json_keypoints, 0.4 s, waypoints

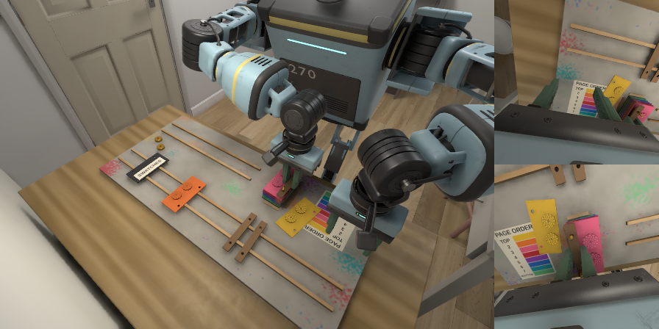R 437 108 69, 1 -1 -100, -1 -100 1, 16. L 525 285 104, 1 0 -100, -2 -100 0, 65. Base. Camera 833 277 561, -55 -43 -72, -60 80 -2
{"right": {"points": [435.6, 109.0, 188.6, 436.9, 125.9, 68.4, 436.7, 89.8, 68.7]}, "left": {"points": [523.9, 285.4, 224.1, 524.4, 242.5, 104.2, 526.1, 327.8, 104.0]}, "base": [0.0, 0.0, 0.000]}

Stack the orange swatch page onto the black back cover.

{"right": {"points": [435.7, 109.1, 188.2, 436.9, 133.7, 68.0, 436.7, 82.5, 68.4]}, "left": {"points": [523.8, 285.6, 224.1, 524.3, 242.6, 104.2, 526.0, 328.0, 104.0]}, "base": [-0.1, -0.2, 0.000]}
